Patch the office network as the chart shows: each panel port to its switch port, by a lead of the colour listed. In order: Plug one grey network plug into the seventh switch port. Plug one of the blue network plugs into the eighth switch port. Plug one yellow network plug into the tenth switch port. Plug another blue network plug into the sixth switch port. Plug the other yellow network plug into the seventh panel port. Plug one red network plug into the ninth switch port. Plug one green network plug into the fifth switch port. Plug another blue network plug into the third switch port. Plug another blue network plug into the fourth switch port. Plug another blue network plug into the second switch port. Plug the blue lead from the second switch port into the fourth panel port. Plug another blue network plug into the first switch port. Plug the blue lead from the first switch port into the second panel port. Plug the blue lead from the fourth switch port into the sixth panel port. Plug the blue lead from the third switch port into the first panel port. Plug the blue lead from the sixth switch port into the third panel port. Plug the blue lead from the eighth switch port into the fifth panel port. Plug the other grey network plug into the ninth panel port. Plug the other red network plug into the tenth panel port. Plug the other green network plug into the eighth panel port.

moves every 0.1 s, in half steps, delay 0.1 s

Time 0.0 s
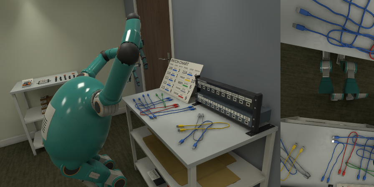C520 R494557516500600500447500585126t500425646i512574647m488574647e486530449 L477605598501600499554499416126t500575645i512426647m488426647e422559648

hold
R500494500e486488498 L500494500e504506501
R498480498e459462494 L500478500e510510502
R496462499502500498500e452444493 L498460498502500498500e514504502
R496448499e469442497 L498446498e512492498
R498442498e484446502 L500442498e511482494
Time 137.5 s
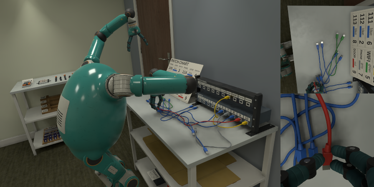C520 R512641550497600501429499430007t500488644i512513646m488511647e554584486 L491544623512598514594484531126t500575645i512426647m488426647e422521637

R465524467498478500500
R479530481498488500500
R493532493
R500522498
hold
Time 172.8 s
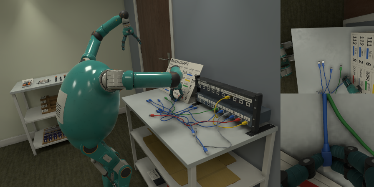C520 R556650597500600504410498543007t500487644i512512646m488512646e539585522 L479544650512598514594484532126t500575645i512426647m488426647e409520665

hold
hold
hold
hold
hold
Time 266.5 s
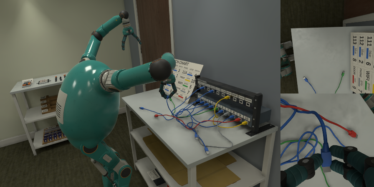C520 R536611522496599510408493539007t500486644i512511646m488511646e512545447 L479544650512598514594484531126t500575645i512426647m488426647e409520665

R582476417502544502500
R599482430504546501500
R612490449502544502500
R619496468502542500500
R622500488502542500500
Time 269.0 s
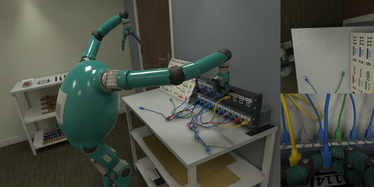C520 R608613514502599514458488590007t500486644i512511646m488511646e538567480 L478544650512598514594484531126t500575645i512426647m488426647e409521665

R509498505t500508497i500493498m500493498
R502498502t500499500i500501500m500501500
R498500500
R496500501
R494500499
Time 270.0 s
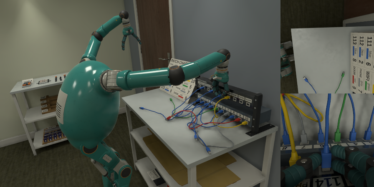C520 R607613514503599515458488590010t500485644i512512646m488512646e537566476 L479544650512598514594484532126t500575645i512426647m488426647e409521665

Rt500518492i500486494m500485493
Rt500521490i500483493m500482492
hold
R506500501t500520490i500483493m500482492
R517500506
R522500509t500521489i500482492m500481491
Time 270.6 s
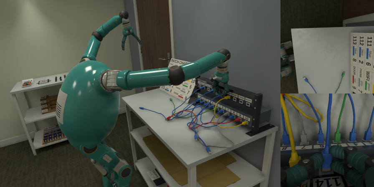C520 R607613514502599515458488590007t500487644i512511646m488511646e538566478 L478544650512598514594484531126t500575645i512426647m488426647e409521665

R522500509t500524487i500479490m500478490
R511502504t500526485i500477488m500476488
R498502498t500528483i500476487m500475487
R493502497
Ri500477488m500475487
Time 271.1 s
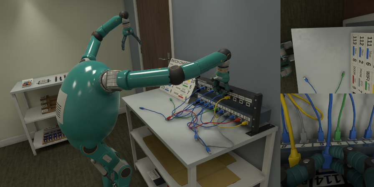C520 R608613514503599515457488590006t500488644i512510645m488511646e538566477 L479544650512598514594484532126t500575645i512426647m488426647e409521665

R496500499
hold
hold
R504500501
R511500504500500500500
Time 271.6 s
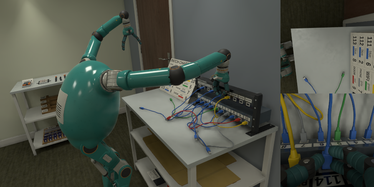C520 R608613515503599515458488590006t500488644i512510645m488511646e538566477 L479544650512598514594484532126t500575645i512426647m488426647e409521665

R517500507
R522500509
R522500509
hold
R509502505
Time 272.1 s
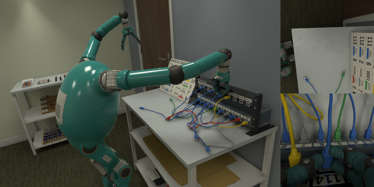C520 R608613515501599514457488590006t500488643i512510645m488511646e539567481 L478543650513598514594484531126t500575645i512426647m488426647e409521665

R500502500
R498502500
hold
R500500502
hold
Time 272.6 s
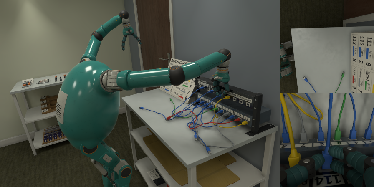C520 R608613515503599515457488590005t500488643i512510645m488511646e538567477 L479544650512598514594484532126t500575645i512426647m488426647e409521665

hold
Rt500520489i500484492m500482491
Rt500505498i500498499m500497498
Rt500494501i500508501m500507500
Rt500492502i500510502m500508501
Rt500492502i500510501m500508501
Ri500505501m500507501
Rt500499500i500501500
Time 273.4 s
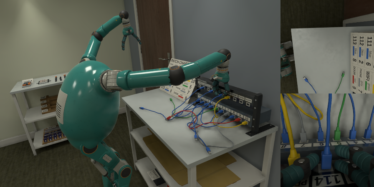C520 R608613515503599515458488590024t500479646i512520647m488519647e538567477 L479544650512598514594484532126t500575645i512426647m488426647e409521665

Rt500501500i500499500
hold
hold
R489474496500496500500t500498500i500502500m500503500
R472450490500490500500t500498500i500502500
R446448490498478500500m500500499
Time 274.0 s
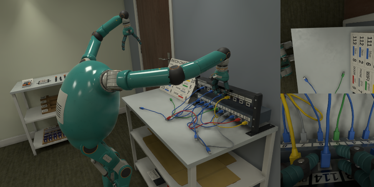C520 R605608514503599515454488588027t500478646i512521647m488523647e536564474 L479544650512598514594484532126t500575645i512426647m488426647e409521665

R421462498498466500500m500498500
R406480520498458500500e472476448
R401494543496456501500e478480463
R397502556496456503500e485486478
R398506560498456502500
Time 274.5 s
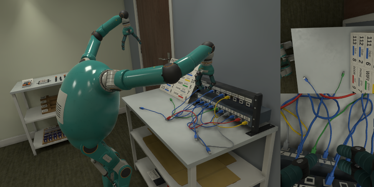C520 R581603521499599512426491566027t500478646i512521647m488522647e530559463 L479544650512598514594484532126t500575645i512426647m488426647e409521665

R398502560498456500500
R396506560498456500500
R396504560498456500500
R396504562498456502500
R396504562498456500500
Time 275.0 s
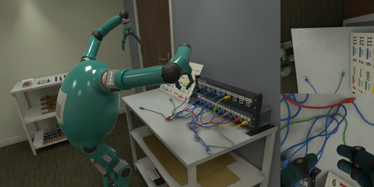C520 R553603538495600509405493531026t500478646i512521647m488521647e531560464 L479544650512598514594484532126t500575645i512426647m488426647e409520665

R394504563498456500500e525510543
R394502561498454500500e529512556
R394502563498454500500e533518570
R392504563500454498500e531516586
R392504563500454498500e529516597
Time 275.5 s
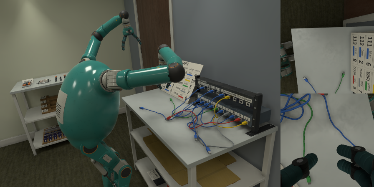C520 R524604555494600504401494489026t500478646i512521647m488521647e539563481 L479544650512598514594484532126t500575645i512426647m488426647e409521665

R390506565500452498500e524514616
R392514565498452498500
R402538559500448498500
R415564551500446500500
R437586536500450500500
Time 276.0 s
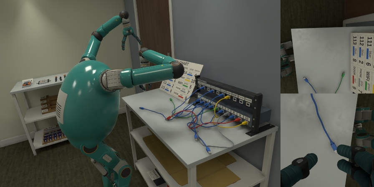C520 R496612572495600500417496445026t500478646i512521647m488521647e542571513 L479544650512598514594484532126t500575645i512426647m488426647e409521665

R453600525502454498500
R466604519502458498500
R474596516502462500500
R485558508502478500500
R494520503
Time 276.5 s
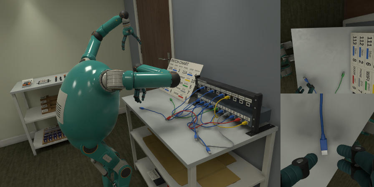C520 R487636577497600499441497420026t500478646i512521647m488521647e539585522 L479544650512598514594484532126t500575645i512426647m488426647e409521665

hold
hold
R505522503500500502500
R509544509502500502500
R509550507502500502500
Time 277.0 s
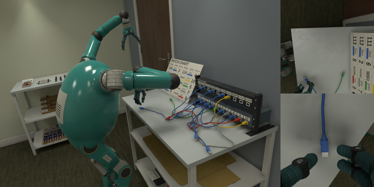C520 R488641578496600500441498419026t500478646i512521647m488521647e539590522 L479544650512598514594484532126t500575645i512426647m488426647e409521665

R505542505
R503536504
R500528502
R500516500
R500508498500502502500
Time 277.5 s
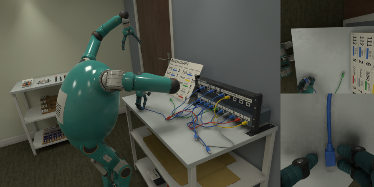C520 R489649579496600501441499419026t500479645i512521647m488521647e538594520 L479544650512598514594484532126t500575645i512426647m488426647e409520665

Rt500504500i500495500m500495500
hold
Rm500494500
Rt500504500i500495500m500494500
Rt500504500m500494499
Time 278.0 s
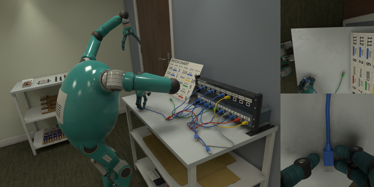C520 R489649579496600502441499419018t500481645i512517646m488515647e538594520 L479544650512598514594484532126t500575645i512426647m488426647e409521665

Ri500496500m500494499
Rt500504500i500496500m500495500
Rt500501500i500496500m500498500
Rt500499500i500496500m500501500
Rt500505498i500497499m500495498
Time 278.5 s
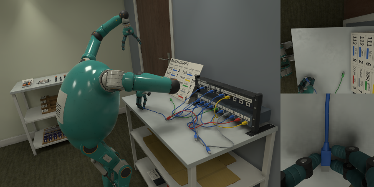C520 R489649579496600502441499419012t500483645i512513646m488511647e538594520 L479544650512598514594484532126t500575645i512426647m488426647e409521665

Rt500519492i500488495m500485494
Rt500530484i500479490m500477488
Rt500531482i500477488m500475486
hold
hold
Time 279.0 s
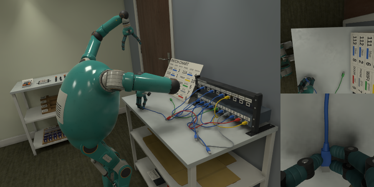C520 R489650579496600501441499419008t500486644i512511645m488510646e538594520 L479544650512598514594484532126t500575645i512426647m488426647e409521665

R506478497500504500500t500529483
R517450493500514500500
R541434490500534500500
R562438483500552502500
R578448478500562502500e516454431
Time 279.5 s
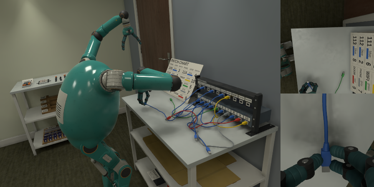C520 R497637577496600503424499436007t500486644i512511645m488510646e541587513 L479544650512598514594484532126t500575645i512426647m488426647e409521665

R585458475500566502500
R587462477500566502500
R589466474500564502500
R591468474500564500500
R591470474500566500500
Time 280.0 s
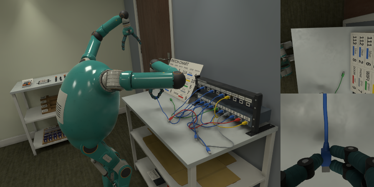C520 R521627570497600506400497492007t500486644i512511645m488510646e542577494 L479544650512598514594484532126t500575645i512426647m488426647e409521665

R589470476500564500500
R591468476502564500500
R591468476502564500500
R591468474502566500500
R591468476502566500500
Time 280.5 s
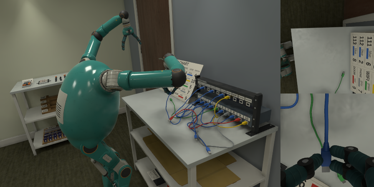C520 R544619563500600508411496545007t500486644i512511645m488510646e540572485 L479544650512598514594484532126t500575645i512426647m488426647e409521665

R591468476502564498500
R596470479500562498500
R597472483500558498500e501482510
R587486501502540498500
R579500514502522498500
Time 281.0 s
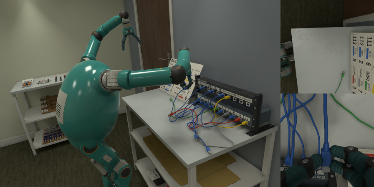C520 R572611558505600508451495587007t500486644i512511645m488510646e540567485 L479544650512598514594484532126t500575645i512426647m488426647e409520665

R564510521m500474486
R547510519
R524508513
R507504505
hold
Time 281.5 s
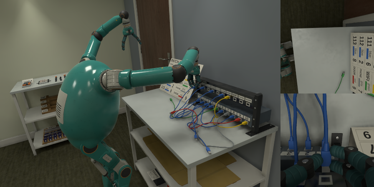C520 R582613561506600508455495589007t500486644i512511645m488510646e542569493 L479544650512598514594484532126t500575645i512426647m488426647e409520665

hold
R511500506502500502500
R522500511505500503500
R522500509
R517500506
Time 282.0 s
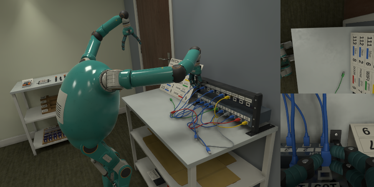C520 R585613563504599510454493589007t500486644i512511645m488510646e542569496 L479544650512598514594484532126t500575645i512426647m488426647e409520665

R517500507
R520500509
R520498509
R517500507t500522489i500482492m500480490
R509500505t500508497i500494498m500493497
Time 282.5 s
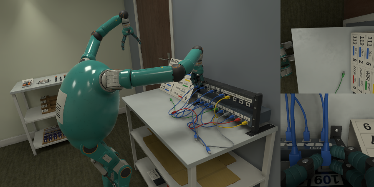C520 R588613563503600509454493589008t500486644i512511645m488510646e542570500 L478543650512598514594484531126t500575645i512426647m488426647e409520665

R502500502t500499500i500501500m500501500
R498500500
R496500499
R494500499
R491500497
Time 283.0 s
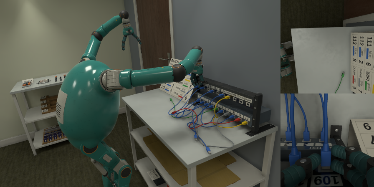C520 R587613563505599510454493589012t500483644i512513646m488511646e542570498 L479544650512598514594484532126t500575645i512426647m488426647e409520665

R491500497
Rt500503499m500499500
hold
Rt500498501i500498501m500500501
hold
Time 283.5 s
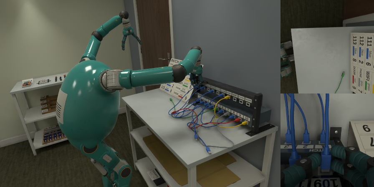C520 R586613563505599510454493589013t500482645i512511646m488512647e542570497 L479544650512598514594484532126t500575645i512426647m488426647e409520665

Ri500497501
Ri500496500m500500499
Rt500499500i500495500
Ri500495500
Rt500509497i500493497m500492497
Rt500516494i500489494m500487495
R504500499t500516494
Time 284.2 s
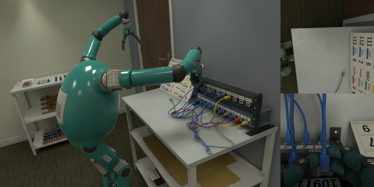C520 R586613563505599510454493589009t500483645i512507647m488509646e542570497 L479544650512598514594484532126t500575645i512426647m488426647e409520665

R513500504t500517492i500487493m500487494
R522500509t500521490i500485492m500483493
R524500509t500524488i500482491m500481491
Rt500526486i500479489m500478489
R504502501t500529484i500477488m500476488
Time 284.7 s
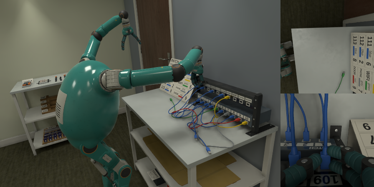C520 R587613564504599509454493589006t500485644i512508646m488509646e542570500 L478544650512598514594484531126t500575645i512426647m488426647e409520665

R495502497t500530483i500476487m500475487
R493502497
Rt500528484i500478488m500476488
hold
Rt500530482i500476486m500475486
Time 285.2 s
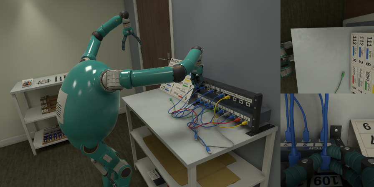C520 R587613563505599510454493589006t500485644i512507646m488509646e542570498 L479544650512598514594484532126t500575645i512426647m488426647e409520665

Rt500530483i500477487
Rt500522489i500485492m500483491
Rt500507497i500500498m500498497
Rt500496501i500511501m500509500
Rt500495501i500512501m500510501
Rt500494501i500512501m500510501
Ri500505501m500504501
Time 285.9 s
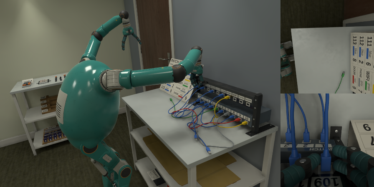C520 R587613563505599510454493589021t500481645i512518646m488518646e542570497 L479544650512598514594484532126t500575645i512426647m488426647e409520665

Rt500499500i500501500m500501500
Ri500499500
Rt500501500
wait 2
R489476496500504500500t500498500i500501500m500501500
R478452487500512500500
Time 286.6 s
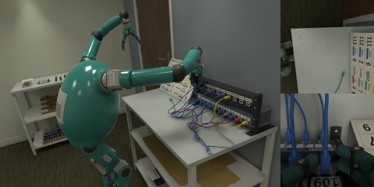C520 R586612563505599510455493589023t500480645i512520647m488520647e542569497 L479544650512598514594484532126t500575645i512426647m488426647e409521665

R461448469498528500500e494470460
R448462451498544502500i500501500m500501500e489472439
R454476426498554502500
R468492406498556502500
R474502395498556502500
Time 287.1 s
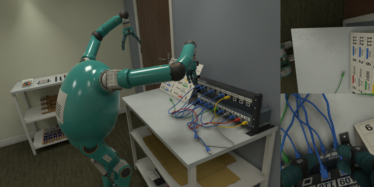C520 R575603547508599507493494600026t500478645i512521647m488521647e538563479 L479544650512598514594484532126t500575645i512426647m488426647e409520665

R477504390499558504500
R478504392499558504500
R477506390499558504500
R477506388499558504500
R479504388501558504500
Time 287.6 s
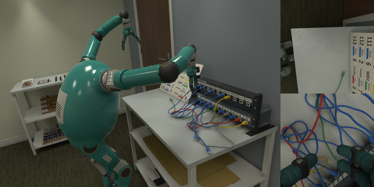C520 R569604517508600501546495588026t500478645i512521647m488521647e523554455 L479544650512598514594484532126t500575645i512426647m488426647e409521665

R477504388500558502500
R477506386498560502500
R477512386499562504500e419448460
R479520388501564504500
R483544401503568504500
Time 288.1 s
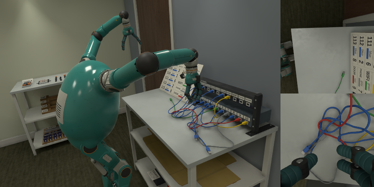C520 R563606486505600498587496549026t500478645i512521647m488521647e501539442 L479544650512598514594484532126t500575645i512426647m488426647e409521665

R485570417501570504500
R489590439500564502500
R491596457500558502500
R493598467500554502500
R496588472500548500500
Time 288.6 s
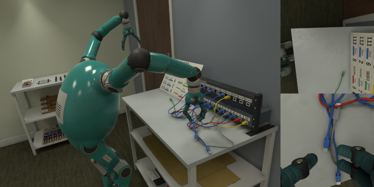C520 R559630470501600497600498492026t500478645i512521647m488521647e499537442 L479544650512598514594484532126t500575645i512426647m488426647e409521665

R498554484500530500500
hold
R498500500
hold
R500504500499498496500
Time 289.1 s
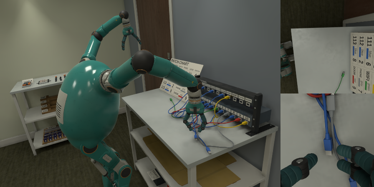C520 R559636468501600497598498479026t500478645i512521647m488521647e501539442 L479544650512598514594484532126t500575645i512426647m488426647e409521665

R494520503499498478500
R486534504498498458500
R485538508498496458500
R493536509500496472500
R503536504502498486500
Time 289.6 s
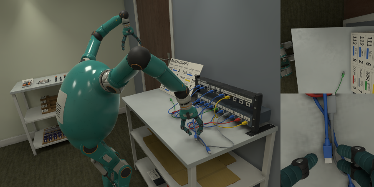C520 R557644469528596496594472482026t500478645i512521647m488521647e498535443 L478544650512598514594484532126t500575645i512426647m488426647e409521665

R506532501501500494500i500499500m500499500
R506520499t500504500i500495500m500495500
hold
Rt500501502i500495500m500495500
Rt500501502i500495500m500495500
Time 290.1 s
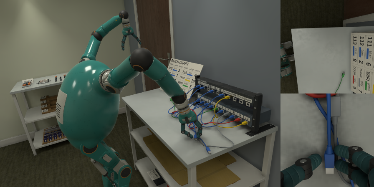C520 R558648470531595497593469482014t500485643i512517647m488517647e500537443 L478544650512598514594484532126t500575645i512426647m488426647e409521665

Rt500501502i500495500m500495500
Rt500496502i500494500m500499500
Rt500504499i500493497m500493497
R504508497t500517492i500483492m500483492
Rt500528484i500475487m500475487
